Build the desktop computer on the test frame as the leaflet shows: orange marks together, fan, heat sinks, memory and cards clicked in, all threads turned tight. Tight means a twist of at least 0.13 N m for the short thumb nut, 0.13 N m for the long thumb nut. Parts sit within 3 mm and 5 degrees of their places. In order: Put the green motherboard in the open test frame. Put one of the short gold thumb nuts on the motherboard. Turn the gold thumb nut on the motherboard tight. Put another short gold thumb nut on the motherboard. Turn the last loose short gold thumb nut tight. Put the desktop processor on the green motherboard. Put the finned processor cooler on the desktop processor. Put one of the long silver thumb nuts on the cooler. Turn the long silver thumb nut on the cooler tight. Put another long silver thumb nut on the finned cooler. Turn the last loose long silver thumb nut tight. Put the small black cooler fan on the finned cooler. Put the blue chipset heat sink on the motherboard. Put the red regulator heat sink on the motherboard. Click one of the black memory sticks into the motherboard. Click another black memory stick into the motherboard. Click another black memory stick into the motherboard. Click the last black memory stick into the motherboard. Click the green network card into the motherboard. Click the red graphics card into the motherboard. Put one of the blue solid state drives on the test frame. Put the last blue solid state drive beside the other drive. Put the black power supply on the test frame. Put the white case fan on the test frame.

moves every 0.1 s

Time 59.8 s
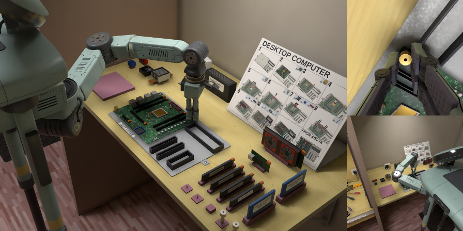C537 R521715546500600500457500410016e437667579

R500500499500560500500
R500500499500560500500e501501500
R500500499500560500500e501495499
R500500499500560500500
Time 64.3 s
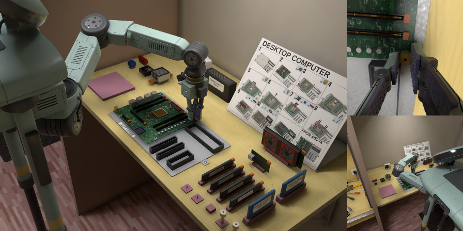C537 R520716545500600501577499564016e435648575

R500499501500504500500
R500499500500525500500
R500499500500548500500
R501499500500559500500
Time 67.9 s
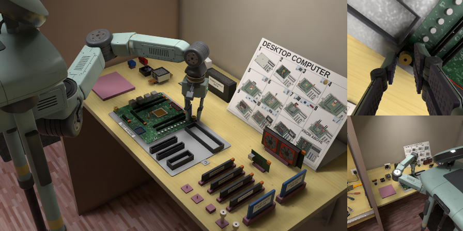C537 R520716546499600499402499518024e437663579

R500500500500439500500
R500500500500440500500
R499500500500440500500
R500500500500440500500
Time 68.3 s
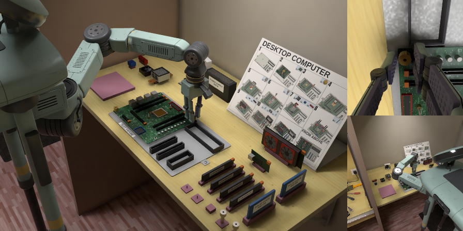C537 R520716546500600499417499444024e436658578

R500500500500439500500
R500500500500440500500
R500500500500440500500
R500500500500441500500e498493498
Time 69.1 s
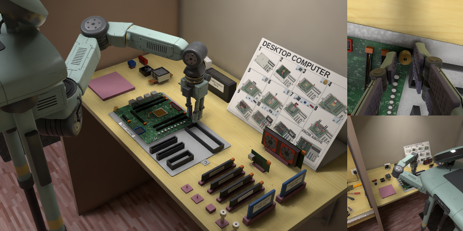C537 R520716545501600500581499441024e435650576

R501500500500440500500e501503501
R500500500500440500500e501502501
R500500500500440500500
R500500500500440500500e501498499
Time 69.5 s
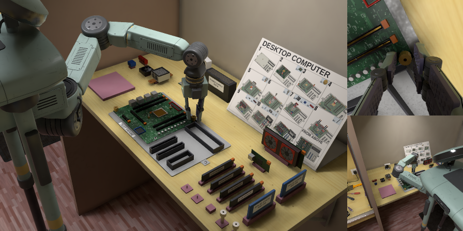C537 R521716546501600501597499525024e435650576

R500499500500443500487e501502500
R500500500499464500500
R500500500500486500500
hold
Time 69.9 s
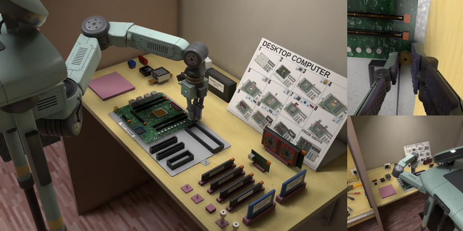C537 R520716545500600501577499564016e435650576

hold
hold
hold
hold
R500500501500525500500
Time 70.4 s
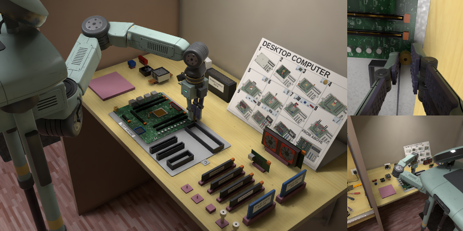C537 R520716545500600501577499564016e436650576

R500500501500550500500
R501500501500560500500
R501500500500560500500
R501500500500559500500e501518505
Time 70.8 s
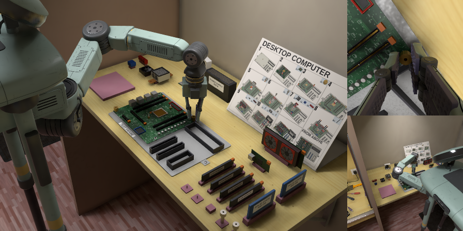C537 R520716546500600501599500489016e436655577

R501500500500561500500
R501500500500562500500
R501500500499560500500
R501500500499560500500
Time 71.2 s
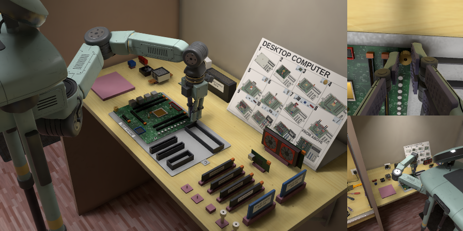C537 R520716546500600500554500416016e436662579

R501500499499561499500
R501500499500560499500
R500500499500560499500
R500500499500562500500e504514501
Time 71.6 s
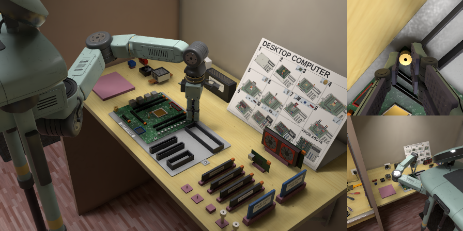C537 R520716546500600499468500405016e437666579

R500500499500561500500
R500500499500559500500e502497499
R500500499500560500500e500492499
R500500499500561501500
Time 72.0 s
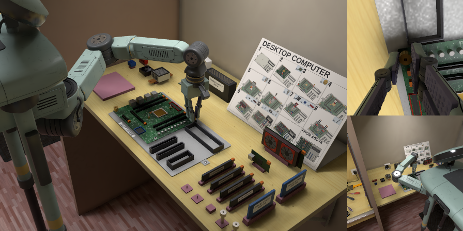C537 R521716546500600500406500467016e438668580

R500500499500560501500
R499500499500561500500e500501500
R499500500500561500500e499493499
R499500500500560501500
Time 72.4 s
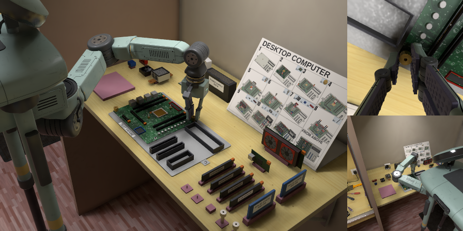C537 R521716546500600500415499553016e438667579

R500500500500560501500
R500500500500561501500
R500500500500557500510
R500500500500536500508
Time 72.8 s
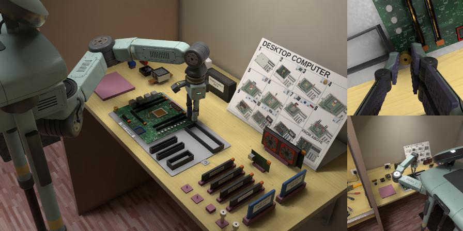C537 R521716545499600501477499597016e439670579

R500500500500513500500
hold
R500501500500496500500
R500501500500475500500
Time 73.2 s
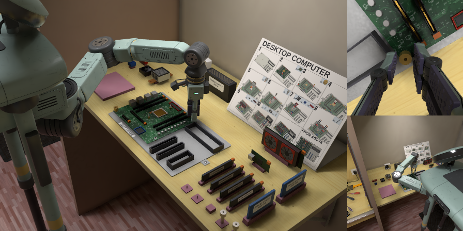C537 R521716545499600501496499600024e439671580

R500501500500452500500
R500501501500441500500
R500501501500440500500
R500500500500439500500
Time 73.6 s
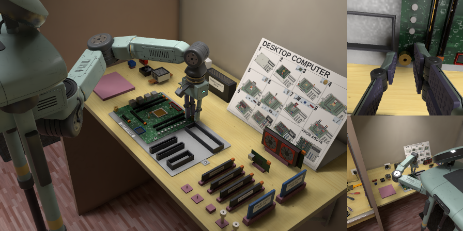C537 R520716546499600500427499568024e438667579

R500500500500439500500
R500500500500439500500
R500500500500440500500
R500500500500440500500
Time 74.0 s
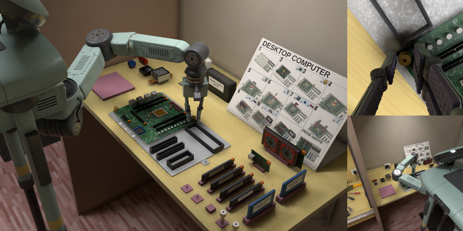C537 R520716546499600500401499484024e437662579

R501499500500441500500
R501500500500440500500
R500501500500440500500
R499500500500439499500
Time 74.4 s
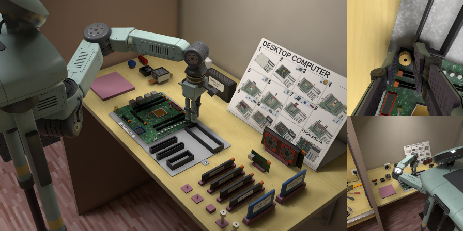C537 R521716545500600499450499413024e436656577

R500500500500440499500
R501500500500440500500
R500500500500440500500e499490497
R500500500500439500500e500501501
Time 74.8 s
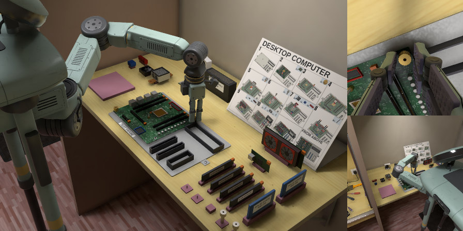C537 R520716546501600500536500407024e435650576

R500500500499439500500
R501501500500440500500e500500500
R500500501500439500500e501502500
R500500500500439500500e501502500
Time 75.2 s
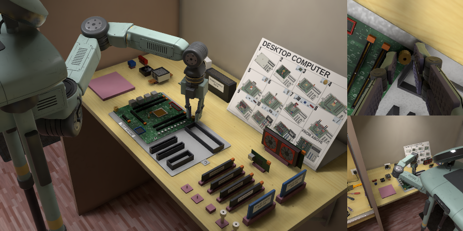C537 R520716545501600500595499470024e435651576

R500500500500439500500e501501500
R500500500500440500500
R500500500500444500486e501489496
R500500500500464500500
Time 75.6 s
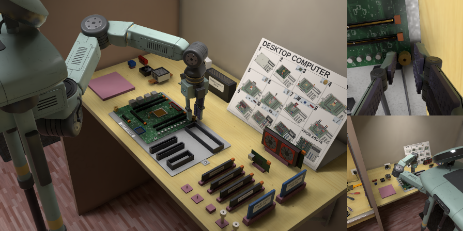C537 R521716546501600501583499555023e435648575

R500500500500488500500
R500500500500498500500
hold
hold
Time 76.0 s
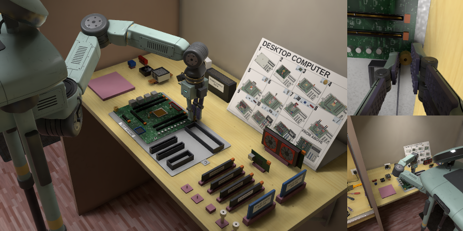C537 R520716545500600501577499564016e435648575

R500500500500500500494
hold
hold
hold
R500500501500522500500
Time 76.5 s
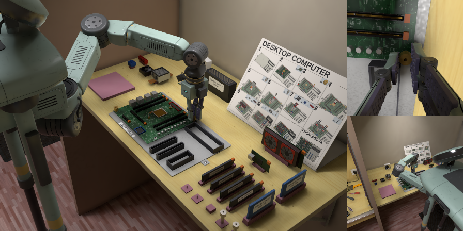C537 R520716545500600501579499562016e435648575

R501500501500545500500
R501500500500554500500
R501500500500554500500
R501500500500555500500
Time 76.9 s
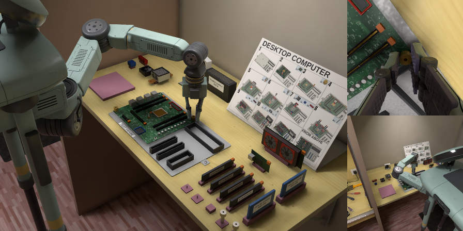C537 R520716546500600500599500488016e435653577

R501500500500554499500
R501500500500555499500e500518505
R501500500500554500500
R501500500500555500500
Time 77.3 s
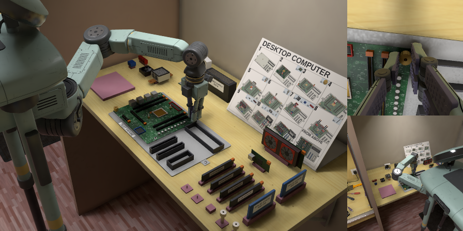C537 R520716546500600500561500420016e436659578

R501500499500554499500
R501500499500555499500
R501500499500554500500
R500500499500555500500
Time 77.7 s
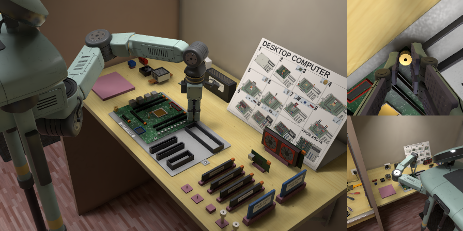C537 R520716546500600500484500401015e437664579

R500500499499554500500
R500500499499554500500
R500500499500555500500e503512501
R500500499500555500500
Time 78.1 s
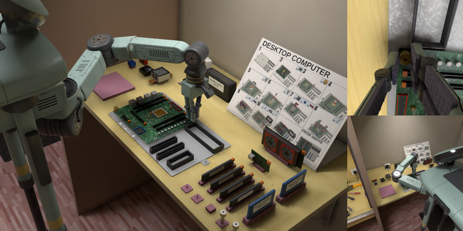C537 R521716546500600499418499443015e438668580

R500500499500552500500
R500500499500544500500e500492499
R500500499500534500500
R499500499500530500500
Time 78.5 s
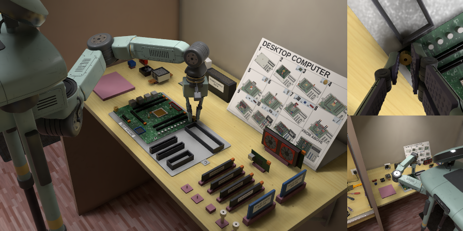C537 R521716546499600500400499500015e438667579

R499500500500530500500
R499500500500530500500
R499500500500530500500
R500500500500530500500
